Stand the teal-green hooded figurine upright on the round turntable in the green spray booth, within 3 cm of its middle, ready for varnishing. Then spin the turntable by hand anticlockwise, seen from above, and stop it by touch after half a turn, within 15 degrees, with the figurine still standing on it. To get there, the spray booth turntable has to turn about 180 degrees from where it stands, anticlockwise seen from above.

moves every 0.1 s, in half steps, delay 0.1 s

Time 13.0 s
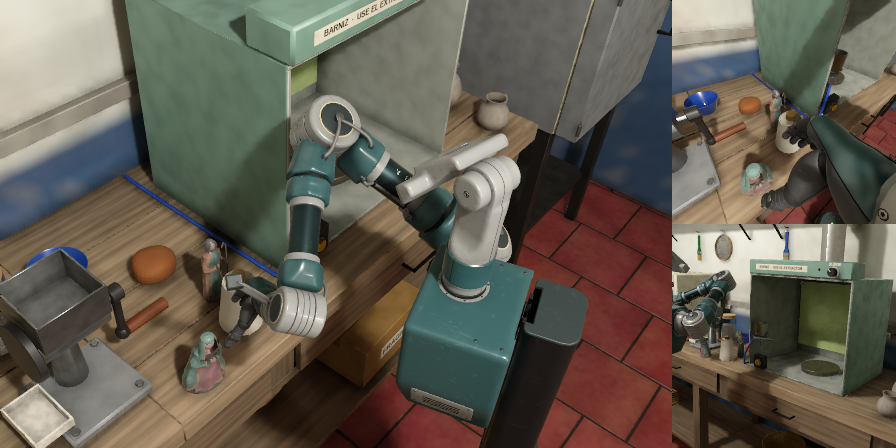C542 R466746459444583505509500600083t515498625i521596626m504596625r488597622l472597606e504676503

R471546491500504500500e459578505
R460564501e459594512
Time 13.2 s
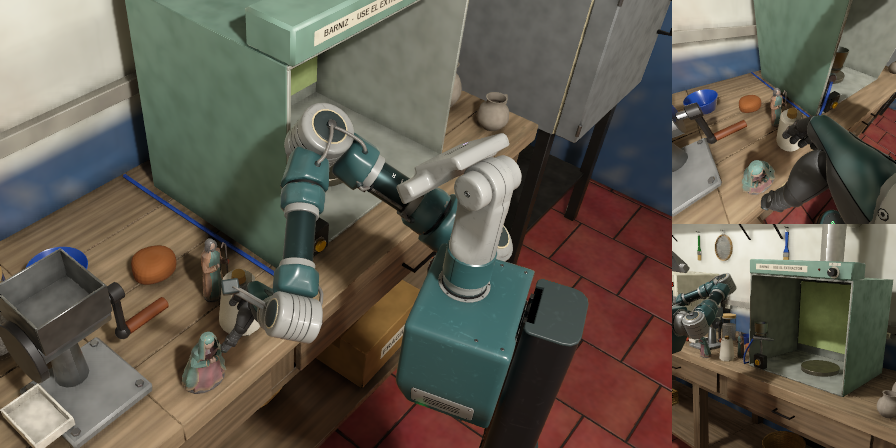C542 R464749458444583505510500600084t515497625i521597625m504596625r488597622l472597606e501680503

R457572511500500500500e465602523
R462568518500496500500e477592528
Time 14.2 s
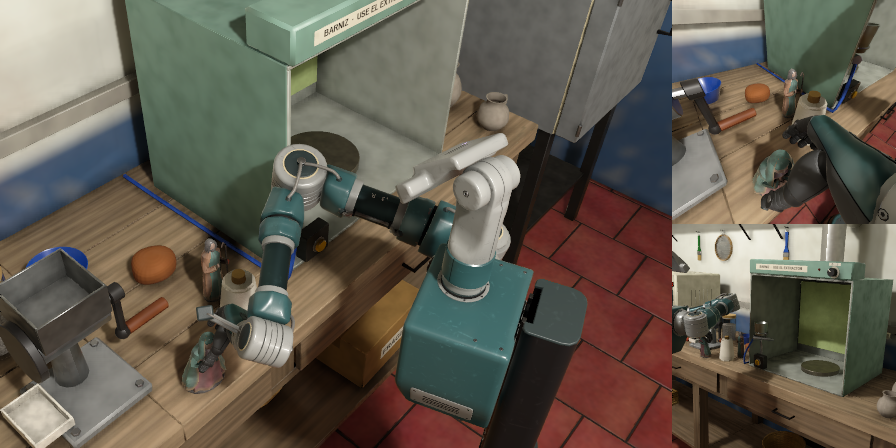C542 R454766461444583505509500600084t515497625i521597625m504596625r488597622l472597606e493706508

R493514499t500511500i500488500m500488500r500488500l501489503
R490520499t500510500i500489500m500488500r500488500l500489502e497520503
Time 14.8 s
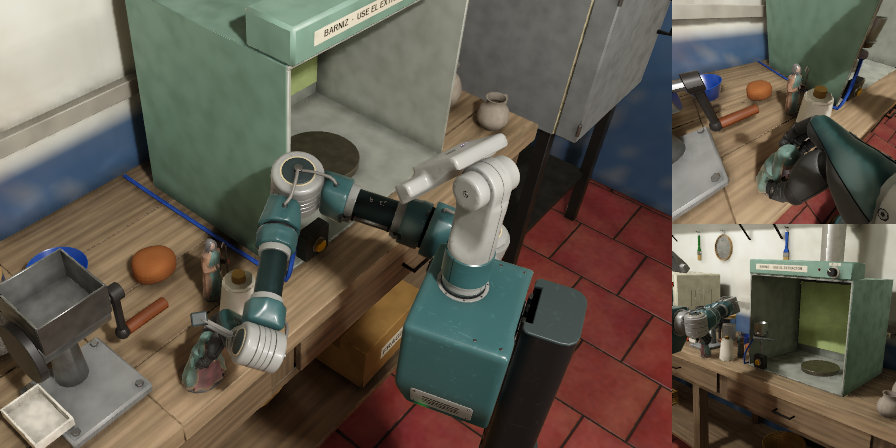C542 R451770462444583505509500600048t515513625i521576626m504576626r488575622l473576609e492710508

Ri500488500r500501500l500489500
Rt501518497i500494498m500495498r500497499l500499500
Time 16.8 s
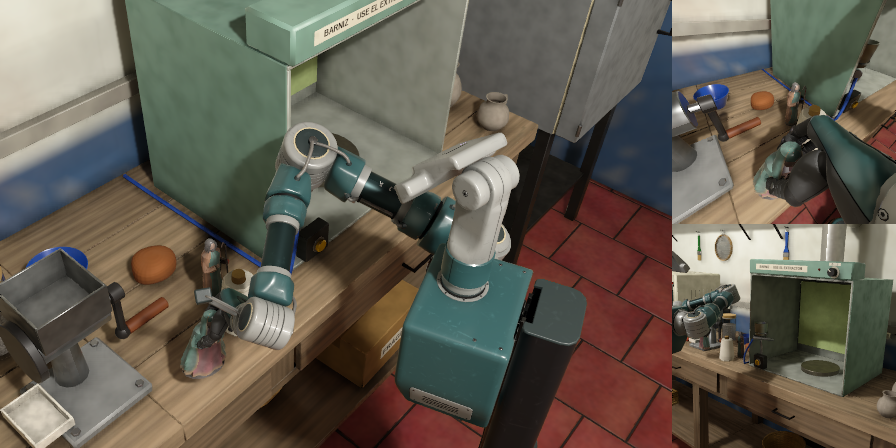C542 R454754461444583502504500600039t517516624i521566625m503574626r486572622l472567609e496694508

R541390513500484500500t499543485i499477491e584380515
R545394522500484500500e582416539
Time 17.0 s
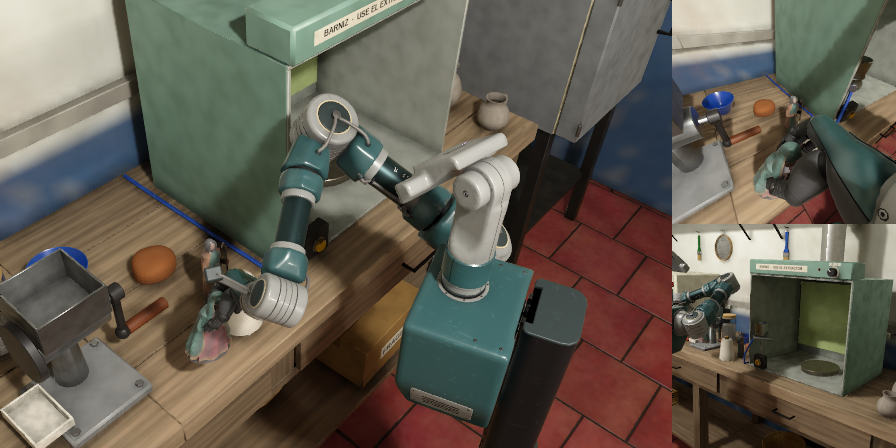C542 R457743462444583499498500600038t517517624i521566625m504574626r487572622l472567609e503679509

R545396530500484500500
R548402542500482500500e593452567
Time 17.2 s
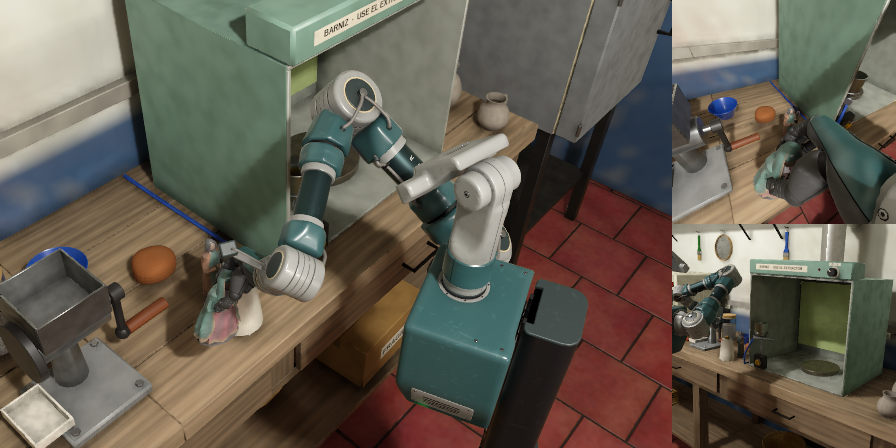C542 R462732464444583496492500600038t517517624i522566625m504574626r487572622l472567609e512669512

R551408551500482500500e609454570
R556416557500482500500e611472579
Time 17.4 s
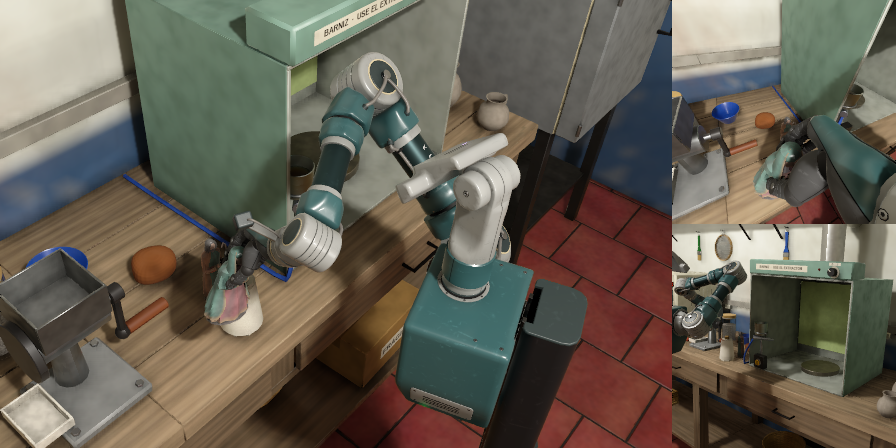C542 R467722469444583492486500599038t517517624i522565625m504574626r487572622l472567609e521664519

R557422563500482500500e606498588
R558430571501484498500e605520593
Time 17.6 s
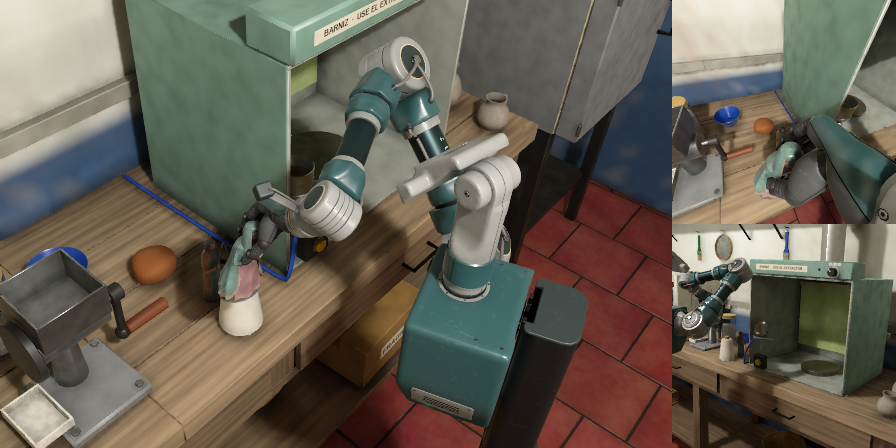C542 R473714475445583488480500598038t517517624i522565625m504574626r487572622l472567609e533661527

R558438577501484498500e608534590
R561444580500484500500t498543485m501481493e609548585
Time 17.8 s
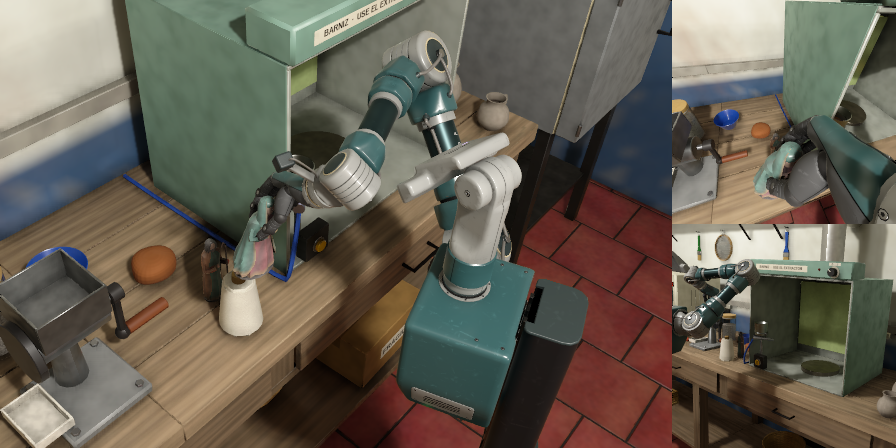C542 R478707483446583485474500597038t517517624i522565625m504574626r487573622l472567609e544662537

R564450579500484500500e609558578
R567458582500486500500e609572570
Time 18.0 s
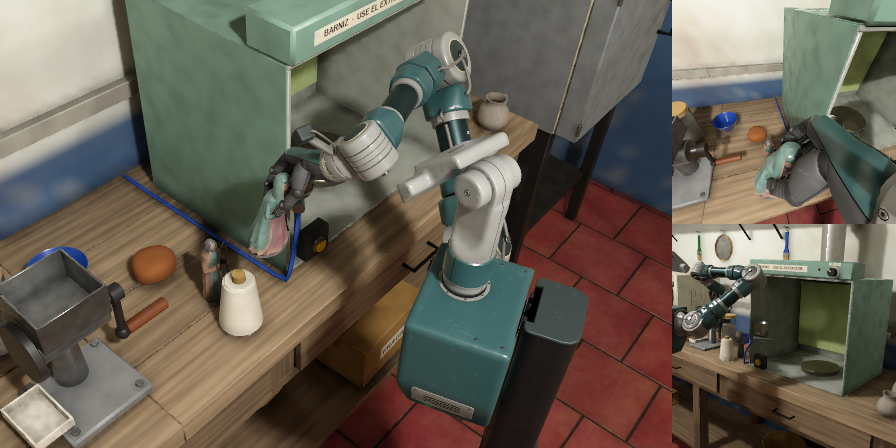C542 R485701492447583482468500595038t516517624i522565625m504574626r487573622l472567609e555667545

R569466583500488500500e606582560
R569474586500488500500e604590550
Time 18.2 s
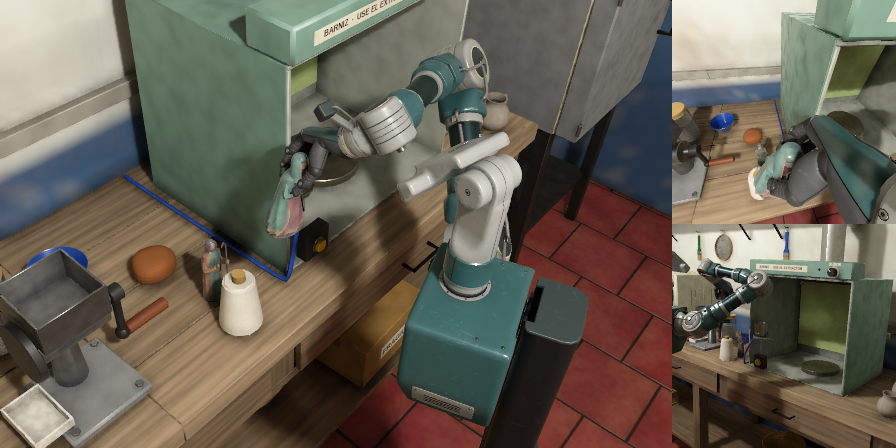C542 R491697501448583479463501593038t515517624i522565625m504574626r487573622l472567609e566674553

R570482587501490498500e600596542
R570492587500492500500e589602530
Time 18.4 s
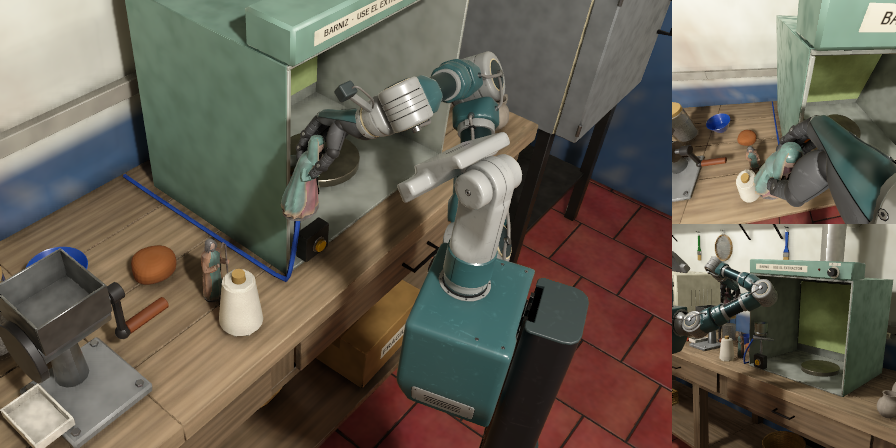C542 R498695510449583477460501591038t515517624i522565625m504574626r487573622l472567609e576682558

R570500587
R569510589502500501500
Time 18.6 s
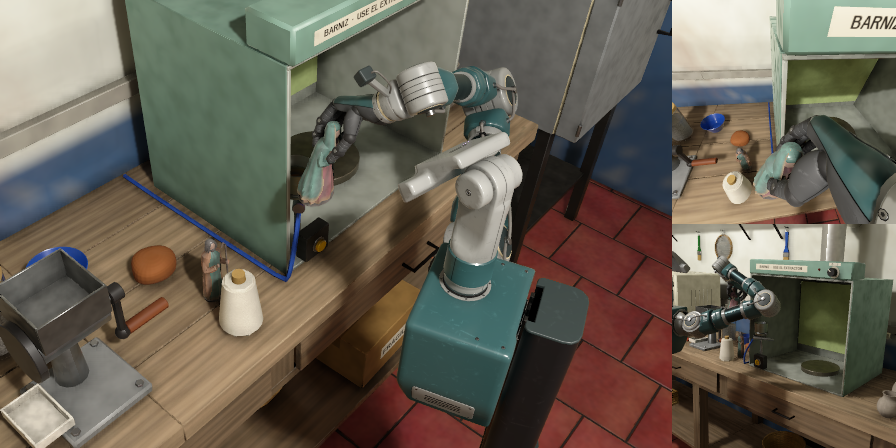C542 R506694519449583475457501590038t515517624i522565625m504574626r487573622l472567609e586692562

R568518588503504500500
R562528588501508498500
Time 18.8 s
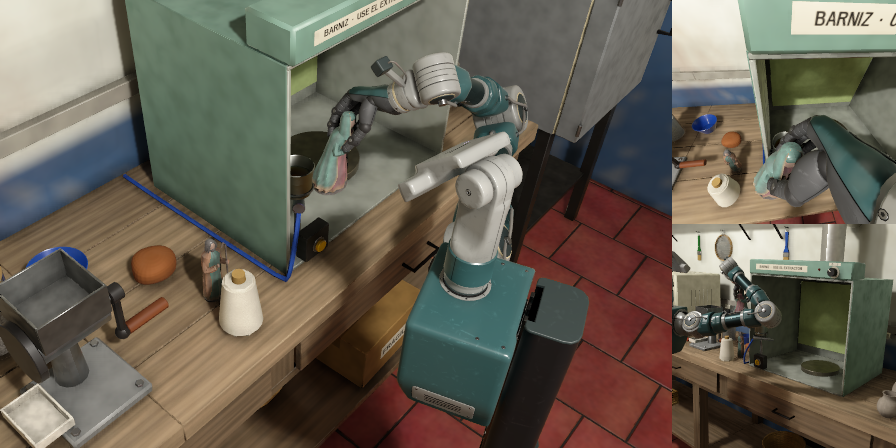C542 R513696529449583476458500591038t515517624i522565625m504574626r487573622l472567609e594703563

R556536589500512500500
R548544589500518500500
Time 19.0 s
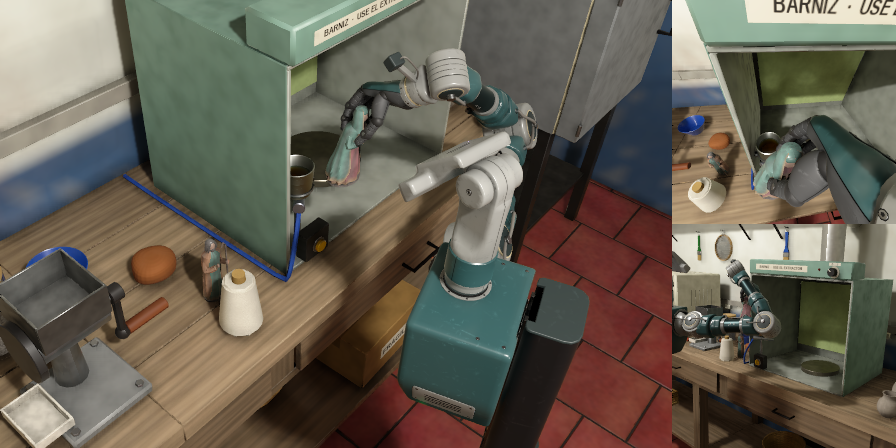C542 R519699539449583477460501592038t515517624i522565625m504574626r487573622l472567609e600713563

R541550589502522501500
R529554590503528500500e545572475
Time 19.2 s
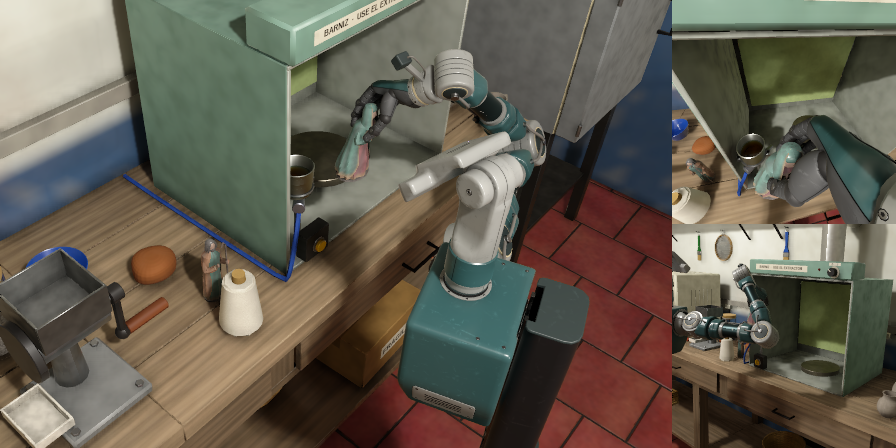C542 R523704548447583481467501594038t515517624i522565625m504574626r487573622l472567609e607722561

R521558590501532498500e539562475
R513558591501534498500e529548477
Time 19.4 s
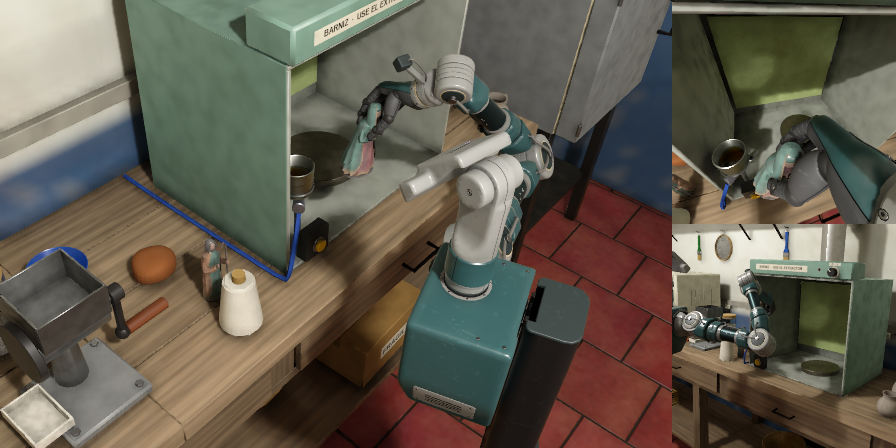C542 R526710558445583486476500597038t515517624i522565625m504574626r487573622l472567609e611729558

R504558592501538498500
R496556593501540498500
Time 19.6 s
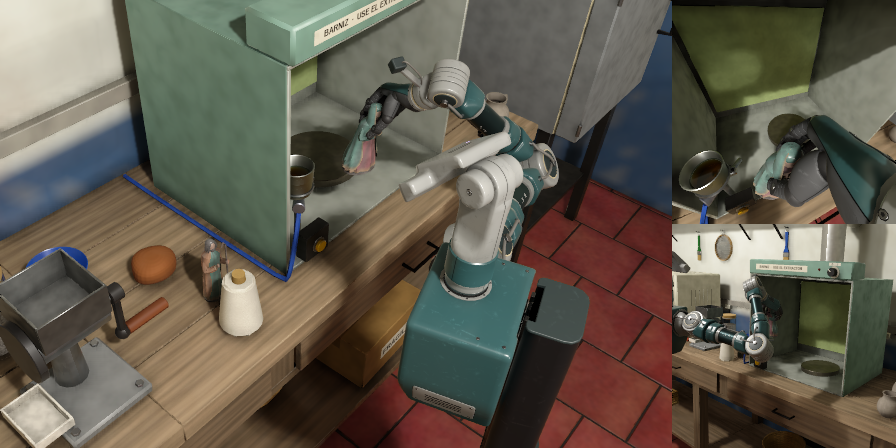C542 R527716568445583493488500599038t515517624i522565625m504574626r487573622l472567609e614734556

R487556593502540501500
R482554594502540501500
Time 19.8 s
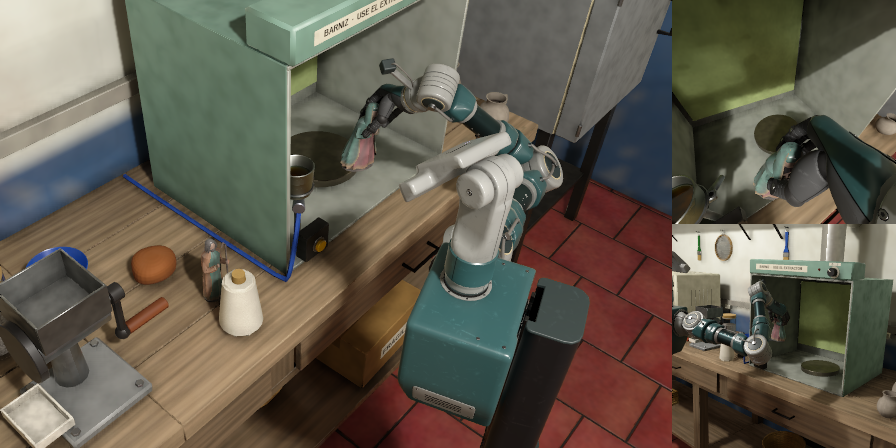C542 R527722578445583500502501600038t515517624i522565625m504574626r487573622l472567609e616735555

R476552594502540501500
R469550594502540501500
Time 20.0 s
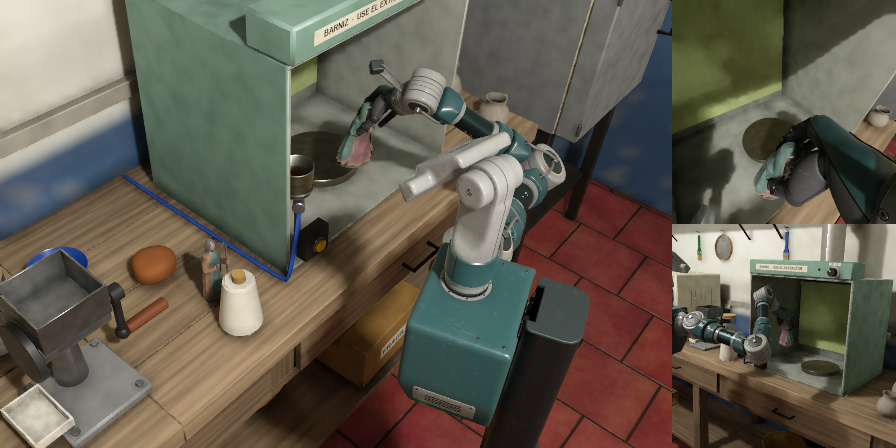C542 R525728588445583508515501599038t515517624i522565625m504574626r487573622l472567609e617734554

R464550593502540501500
R460548592503540500500m501480492r502490497
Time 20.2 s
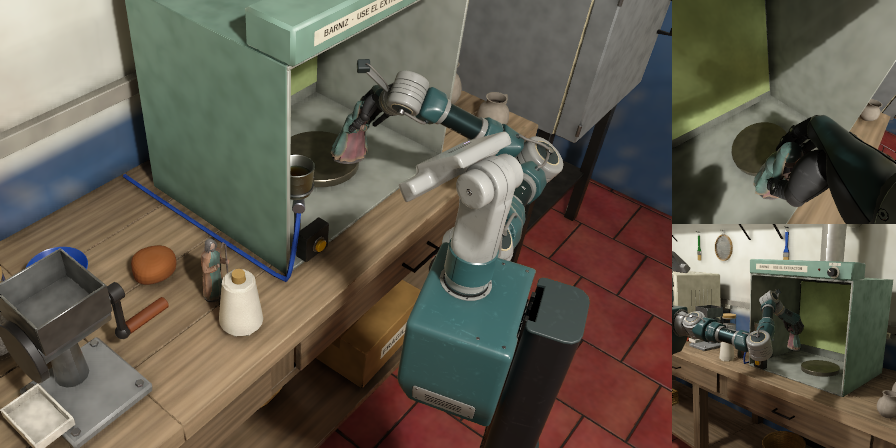C542 R522733599446583515529501596038t515517624i522565625m504574626r487573622l472567609e615731556

R459546590503540500500
R454544589502540501500
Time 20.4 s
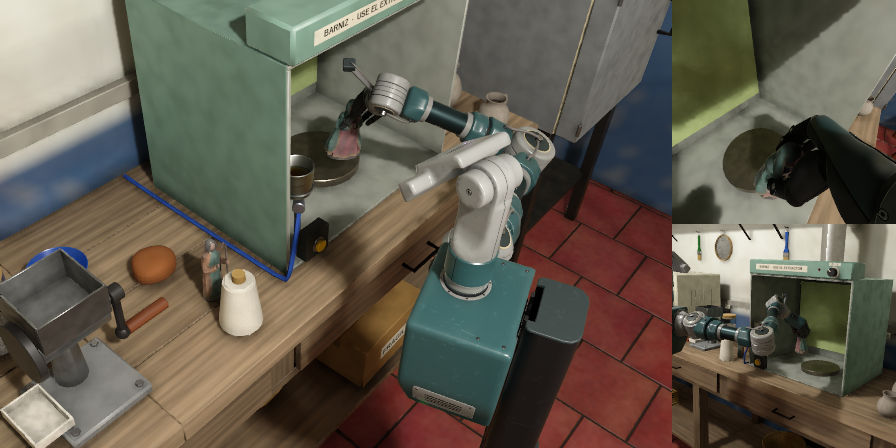C542 R518739609450583523542500591038t515517624i523565625m504574626r487573622l472567609e611727559

R454544587502540501500
R455542579502538501500e411452525
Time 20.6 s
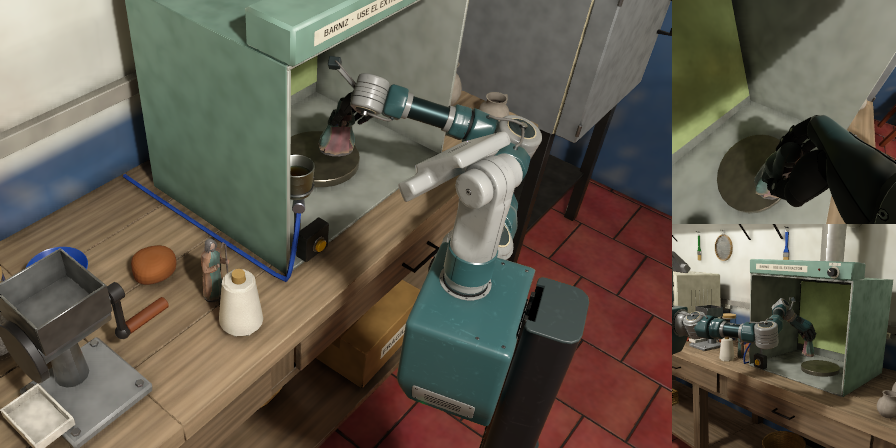C542 R514744618453583529554500584038t515517624i523565625m505574626r487573622l472567609e604722562

R458538566502534501500
R469524547502526501500
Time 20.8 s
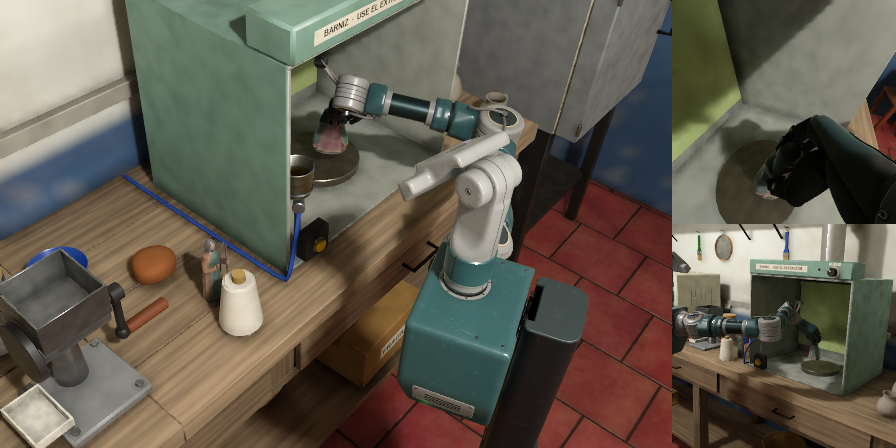C542 R509749627458583535564500577038t515517624i523565625m505574626r487573622l472567609e595718565

R478516526502516501500
R490504509502508501500
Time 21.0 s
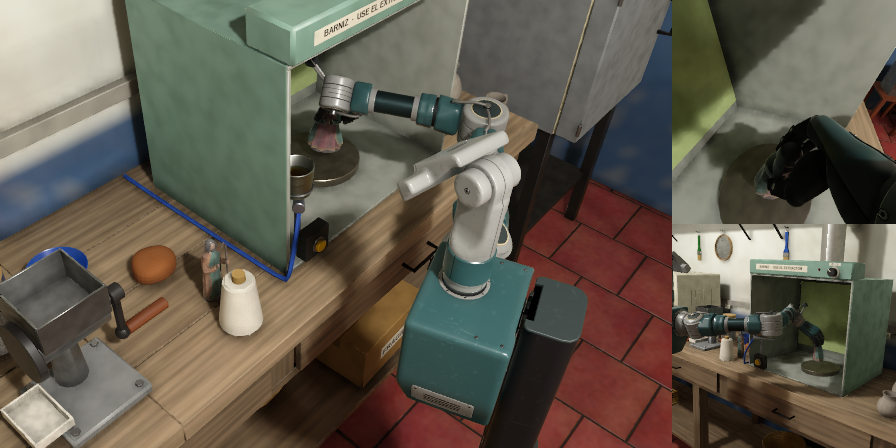C542 R507752632461583538570500571038t515517624i523565625m505574626r487573622l472567609e587714566

R497498500
hold
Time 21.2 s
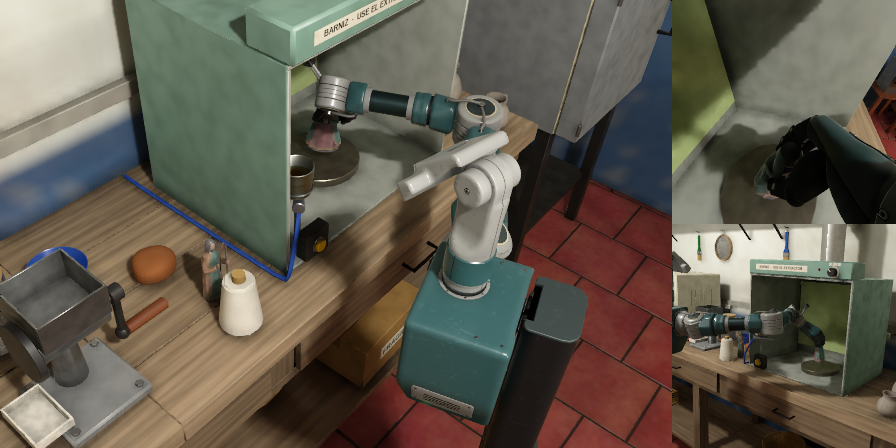C542 R506752633461583539572500570038t515517624i523565625m505574626r487573622l472567609e585713567

hold
hold
hold
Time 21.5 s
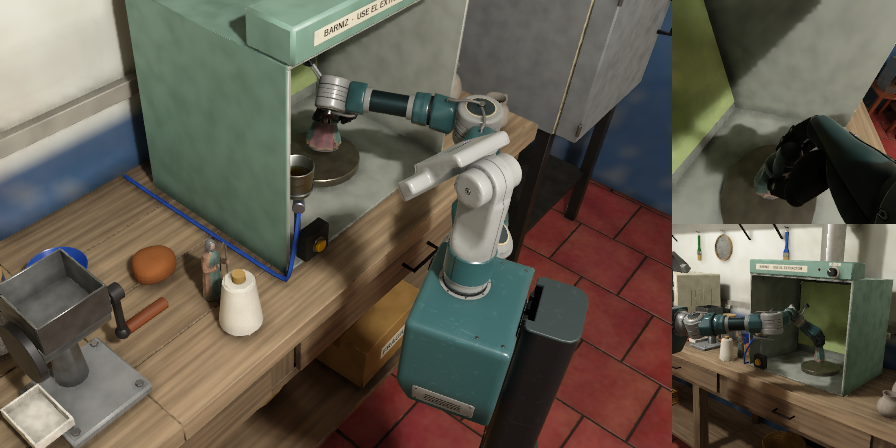C542 R506752633461583540572500570038t515517624i523565625m505574626r487573622l472567609e584713567

hold
R499494494
hold
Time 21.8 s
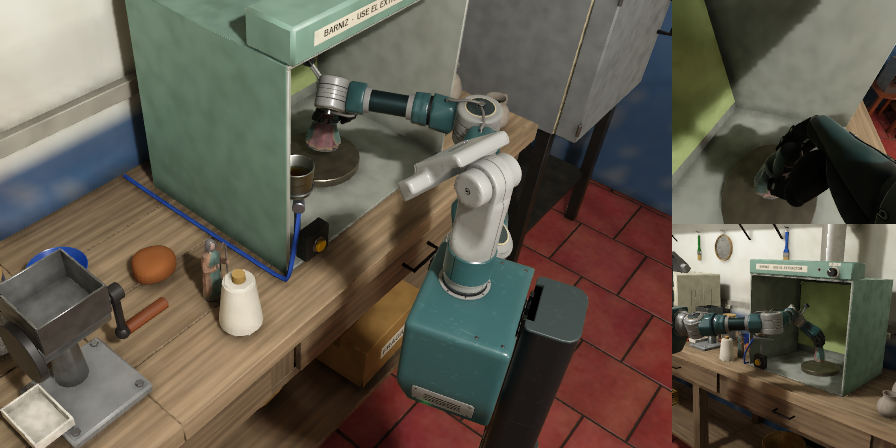C542 R506752633461583540572500570038t515517624i523565625m505574626r487573622l472567609e584713567

Rt501543485m500480491
hold
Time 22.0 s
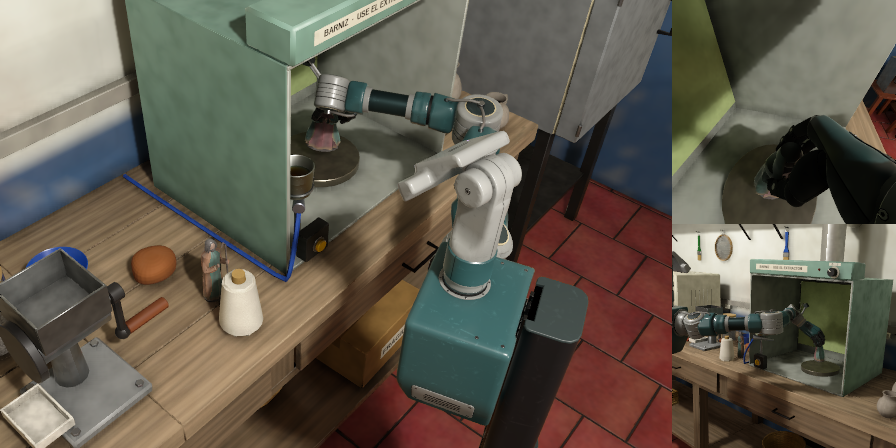C542 R505752633461583540572500570038t515517624i523565625m505574626r487573622l472567609e584713567

hold
R496506505
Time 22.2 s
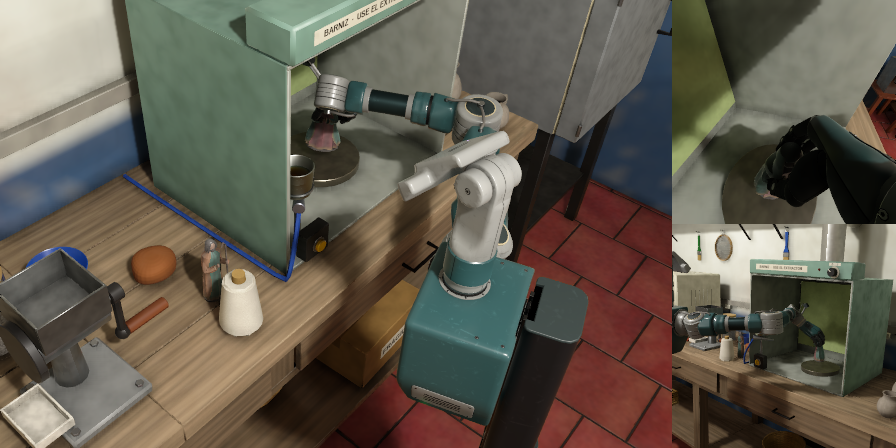C542 R505752633461583540572500570038t515517624i523565625m504574625r487573622l472567609e584713567

R488516511
R483526517
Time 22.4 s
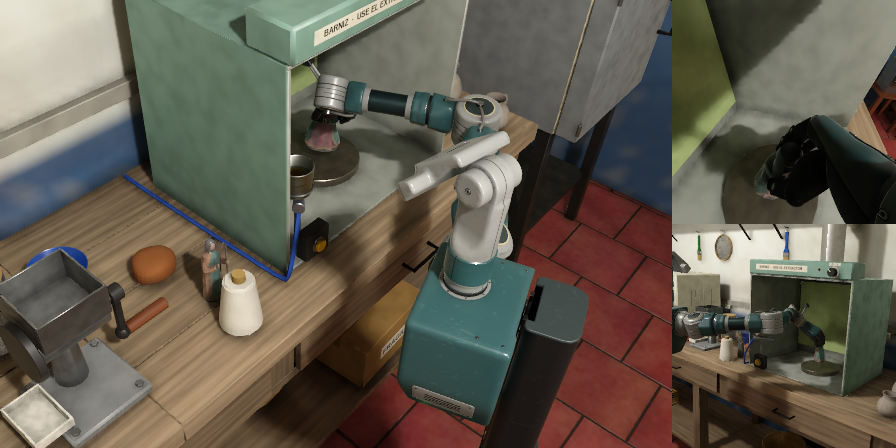C542 R505753634461583540572500570038t515517624i523565625m504574625r487573622l472567609e584713567

R483530517
R491532511
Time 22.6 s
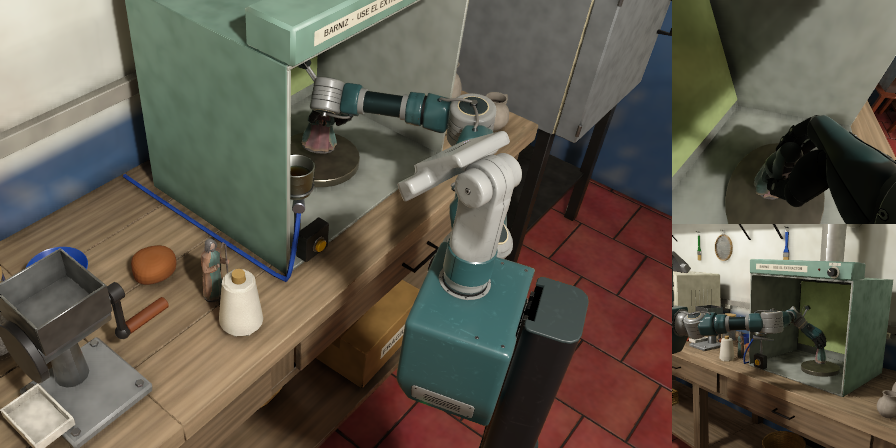C542 R503756636461583540572500570038t515517624i523565625m504574625r487573622l472567609e581713567

R499530502
R503524497
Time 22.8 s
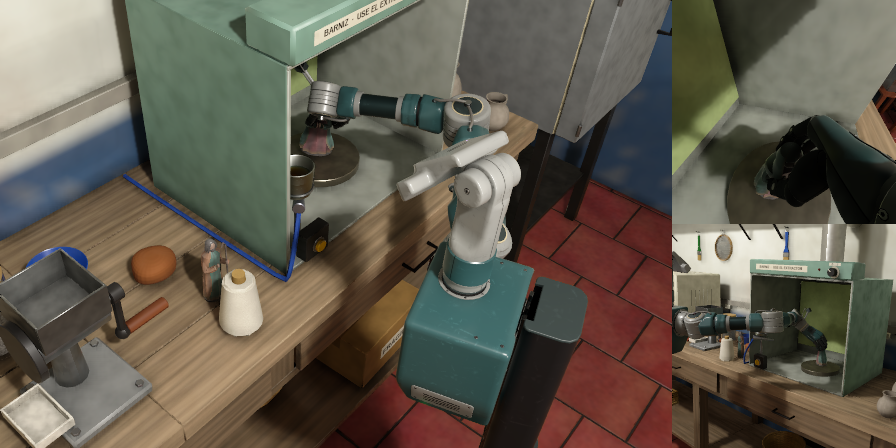C542 R502759637461583539572500570038t515517624i523565625m504574625r487573622l472567609e579713567

R501516496
R501510496
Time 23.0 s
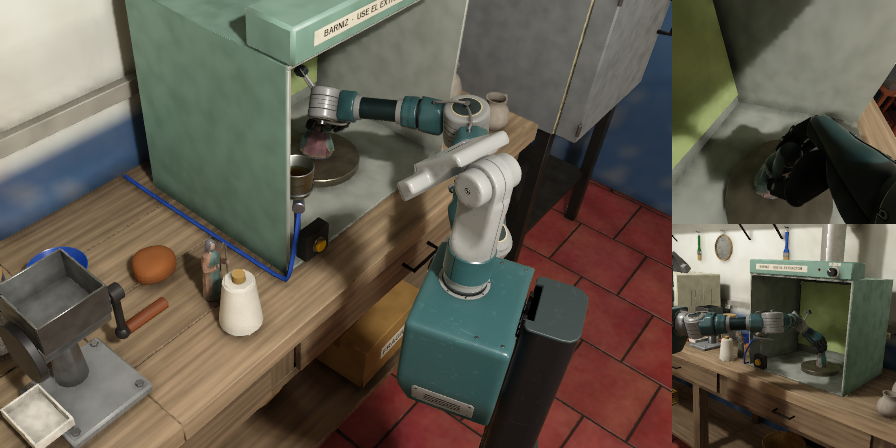C542 R502761637461583540572500570038t515516624i523565625m504574625r487573622l472567609e579714567

hold
Ri497479492r502491498
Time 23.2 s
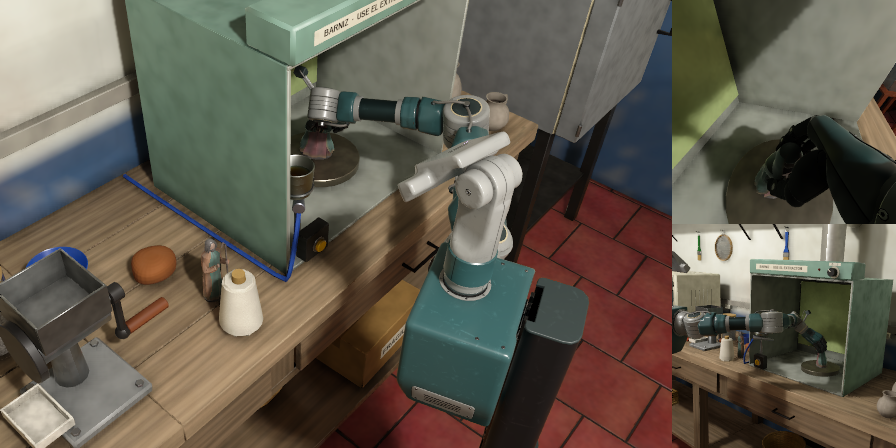C542 R501762637461583540571500570038t515516624i523565625m505574625r488573621l472567609e578714567

hold
Rt501534491i498484494m500484494r501493499
R504504498t500512499i500494499m500495499r500498500
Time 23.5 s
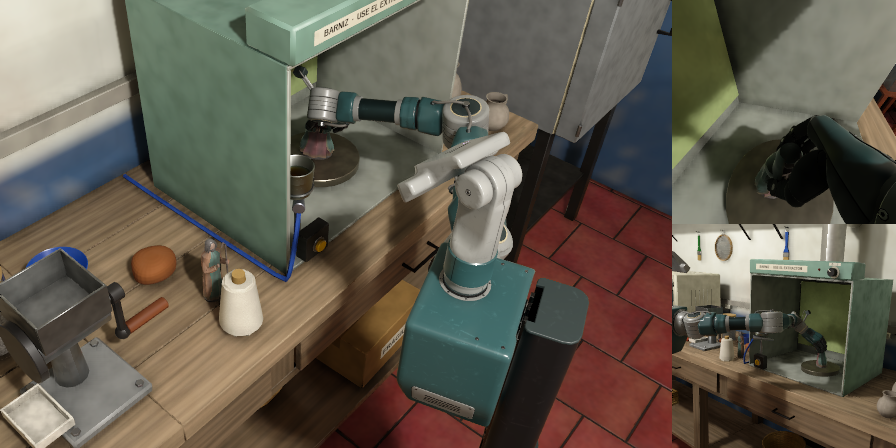C542 R501761637461583540571499570038t515516624i521565625m504574625r488574621l472567609e578714567

R504502498t500499500i501500500m500501500r500501500l500501500
R504500498i501501500m500501500l500502500
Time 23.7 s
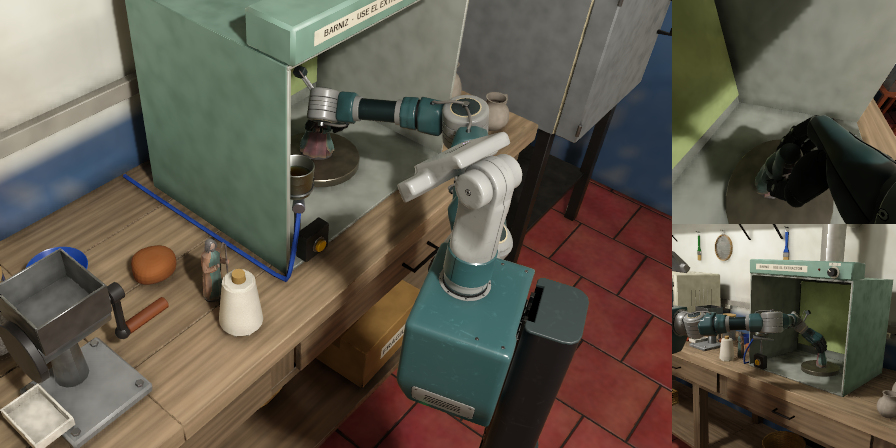C542 R501762637461583540571499570040t515515624i522566625m504574625r487574622l472567609e578714567

Rt500499500i501502500m500502500r500502500l500503500
Ri501502500m500502500r500503500l500503500
